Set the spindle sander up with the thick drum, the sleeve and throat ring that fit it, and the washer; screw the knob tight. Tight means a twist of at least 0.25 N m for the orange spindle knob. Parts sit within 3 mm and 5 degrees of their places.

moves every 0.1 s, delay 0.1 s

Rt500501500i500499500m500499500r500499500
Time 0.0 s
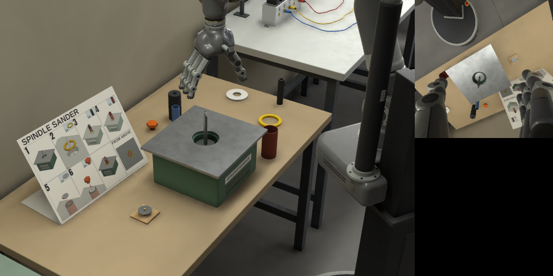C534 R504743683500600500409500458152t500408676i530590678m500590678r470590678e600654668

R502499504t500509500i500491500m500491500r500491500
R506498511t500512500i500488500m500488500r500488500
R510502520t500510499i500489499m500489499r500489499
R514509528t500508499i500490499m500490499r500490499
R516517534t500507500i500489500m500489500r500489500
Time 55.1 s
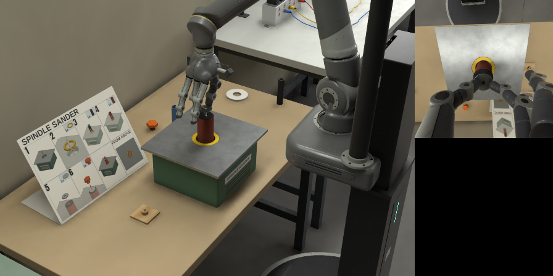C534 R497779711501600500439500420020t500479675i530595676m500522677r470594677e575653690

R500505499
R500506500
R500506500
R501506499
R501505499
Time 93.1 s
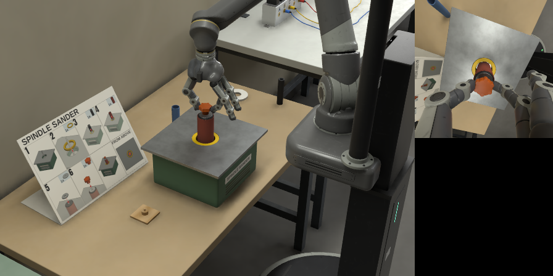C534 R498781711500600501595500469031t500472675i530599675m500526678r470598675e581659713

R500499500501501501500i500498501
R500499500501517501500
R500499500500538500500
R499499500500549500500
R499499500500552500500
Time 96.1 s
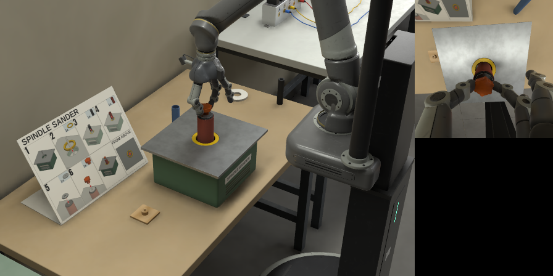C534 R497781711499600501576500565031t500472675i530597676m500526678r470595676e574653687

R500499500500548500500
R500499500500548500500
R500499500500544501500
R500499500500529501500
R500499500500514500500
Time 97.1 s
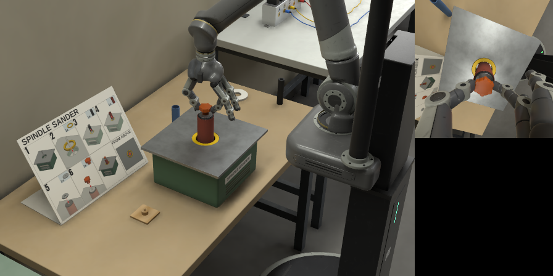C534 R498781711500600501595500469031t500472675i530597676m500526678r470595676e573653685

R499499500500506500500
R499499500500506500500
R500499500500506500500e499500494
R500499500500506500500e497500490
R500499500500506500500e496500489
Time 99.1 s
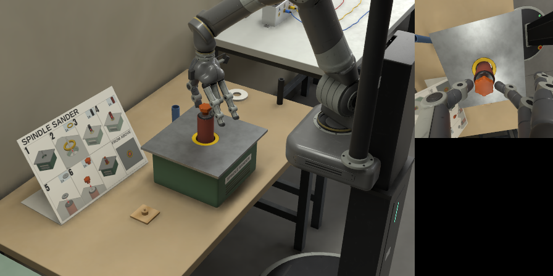C534 R497781711501600501564500423046t500465676i530613667m500534678r470614665e560658657

R500500500500509500500i500509492r500508494e490508482
R500500500500508500500i500506495
Rr500501499e496504492
hold
R500500500
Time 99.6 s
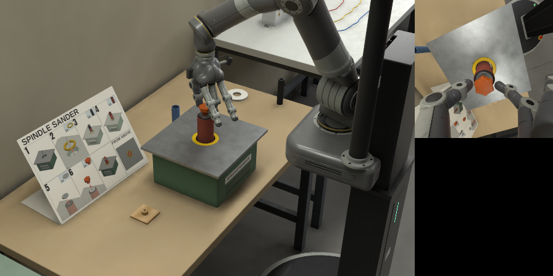C534 R497781711501600501553500415047t500464676i530624657m500534678r470624658e557661650

Rr500502498
hold
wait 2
R500501501
hold
R500500500
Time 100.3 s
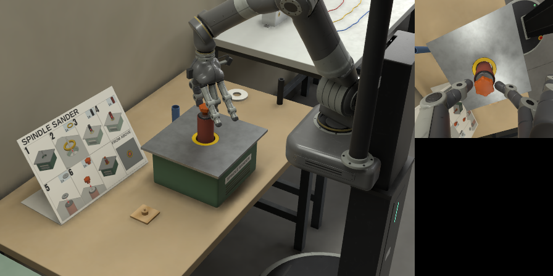C534 R497782711501600501554500416047t500464676i530624657m500534678r470623659e557661651

Ri500500499
R501500500500499500500
R501500500500482500500i500501499
R500500500500460500500
R500499501500450500500
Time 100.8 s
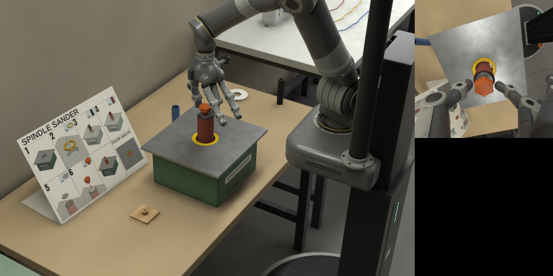C534 R498782711500600501577500436047t500464676i530625656m500534678r470623659e559659655

R500499500500448500500
R500500500500448500500
R500500500500448501500
R500499500500449501500
R500499500500450500500
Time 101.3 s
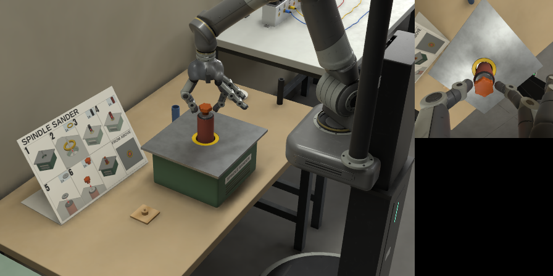C534 R498781711499600501595501532047t500464676i530625657m500534678r470623659e565655666

R500500500500450500500
R500500500500451500500
R501500500500451500500
R500500500500451500500
R500500500500451500500
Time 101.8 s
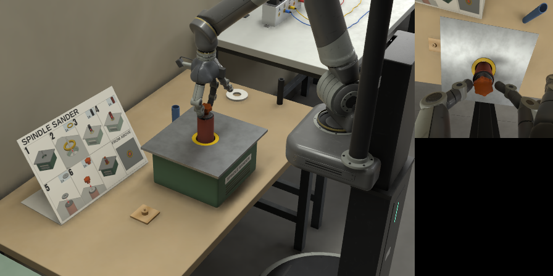C534 R498781711499600500536500593047t500464676i530625657m500534678r470623659e567654671

R500500500500452500500
R501500500500453500500
R500499501500453500500
R500499501500453500500
R500500500500453500500
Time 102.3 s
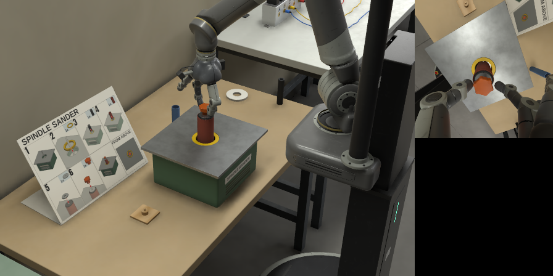C534 R497781711499600499438500579047t500464676i530625657m500534678r470623659e569654675

R500500500500452500500
R500500500500452500500
R500500500500451500500
R500500500500450500500
R500500501500451500500
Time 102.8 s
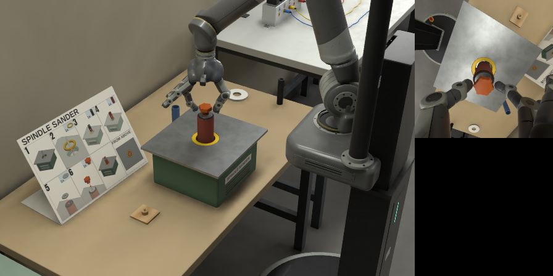C534 R497781711500600499400500494047t500464676i530625657m500534678r470623659e569653678

R500500501500451500500
R500500500500451500500e499500500
R500500500501451500500
R500500499501450500500
R501500501500450499500
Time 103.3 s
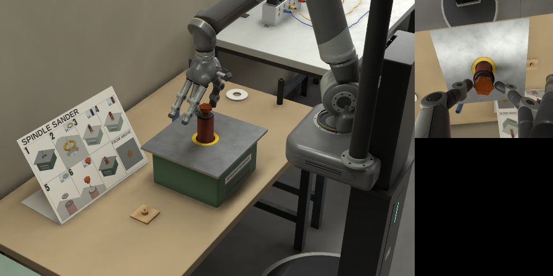C534 R497781711501600500440500420047t500464676i530625657m500534678r470623659e569653679

R500500501500451499500
R499500500500451500500
R500500499500450500500
R501500500500456500500
R500500500500470500500
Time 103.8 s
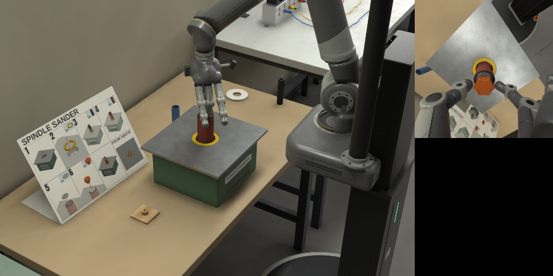C534 R498782711501600501532500405047t500464676i530625657m500534678r470623659e570653681

R500500500500482500500
R500499500500486500500
R500499500500486500500
R500500500500486500500
R500500500500486500500
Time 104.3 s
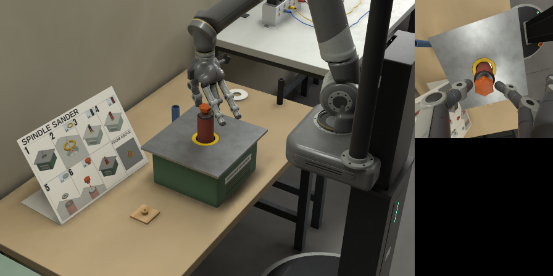C534 R498781711501600501566500425047t500464676i530625657m500534678r470623659e571653682

R500500500500487500500t500505500m500495500r500502498e503500506
R500501500500490500500e505500512
R501500501500493500500m500495500e505500514
R500500501500494500500t500504500m500495500e505500513
R500500500500494500500t500504500m500495500e505501514
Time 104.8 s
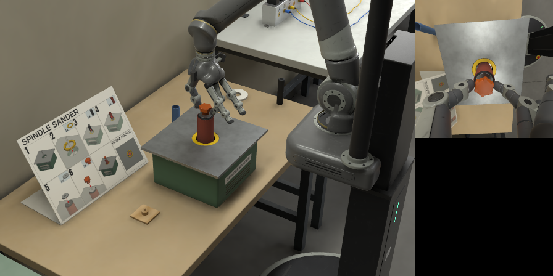C534 R498782711501600501578500438037t500468676i530625657m500529678r470622660e573653686

R500500500500494500500t500504500m500499500e506501515
R500500500500495500500t500501500m500496499e505501515
R500501500500495500500t500510497i500495504m500482494r500500499e505502515
R500500500499494500500t500517494i500493506m500471489r500496503e505502515
R500500500499494500500t500514495i500493506m500477491r500493506e505502515
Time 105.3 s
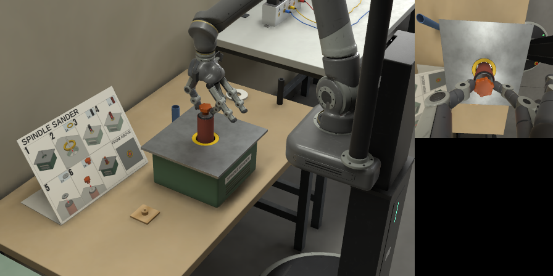C534 R498782711501600501585500448032t500471676i530621660m500526678r470618663e576654696

R499500500500494500500t500512496i500492506m500482494r500493505e505503516
R500499500500494500500t500511497i500492506r500495504e505503515
R500500500500494500500i500492506r500496503e505503516
R500500500500494500500i500492505r500495503e505504516
R500500500500494500500i500492505m500482494r500497502e505505516
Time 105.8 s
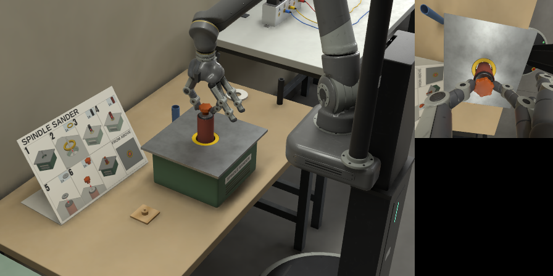C534 R498782711500600501591500458032t500471675i530609669m500526678r470609670e578656704

R500500500500494500500i500492505e505505517
R500500500500494500500i500492505r500497501e505506517
R500500500500494500500i500494503r500498501e505506517
R500499500500496500500i500497501r500497501
Ri500498500r500495502
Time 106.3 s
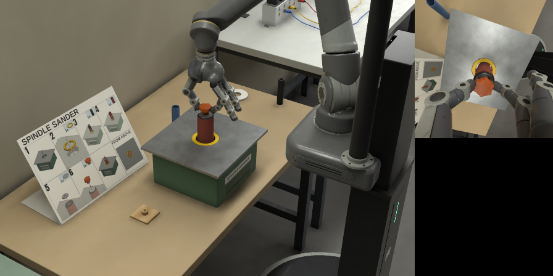C534 R498782711500600501595500468032t500471676i530598675m500526678r470605672e581659712

Ri500497501
Ri500496501r500494503
Ri500497501r500494503
R499500500500516500500
R499500500500538501500
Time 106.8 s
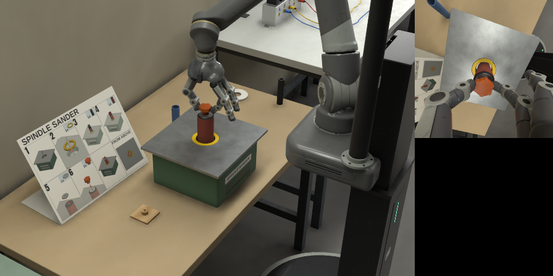C534 R498782711500600501594500465032t500471675i530594676m500526678r470596676e581659712

R499499500500550501500t500513496m500480493r500499500
R499499500500553500500t500515495m500475491
R499500500500552500500t500518494m500472489
R499499500500552500500t500520493m500468487
R499499501500552500500t500522492m500465485
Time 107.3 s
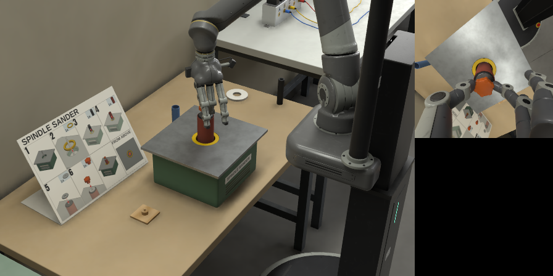C534 R498782711501600501525500403031t500472675i530594676m500526678r470594676e578656704

R499499501500553501500t500524491m500463483
R499499501501553501500t500523491m500462483
R499499501501552500500
R499499502500551500500
R499499502500551500500e499499496
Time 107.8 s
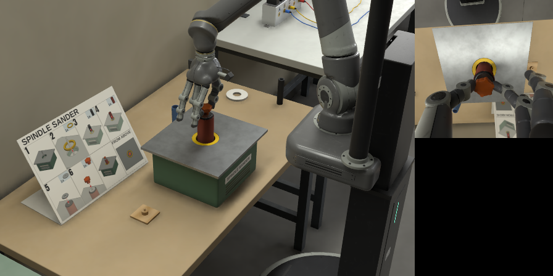C534 R498782711501600499430501429031t500473675i530594676m500526678r470595676e576655698

R499499502500550500500
R499499502500550500500
R499499502501550500500
R500499503501549500500
R500499503500549501500
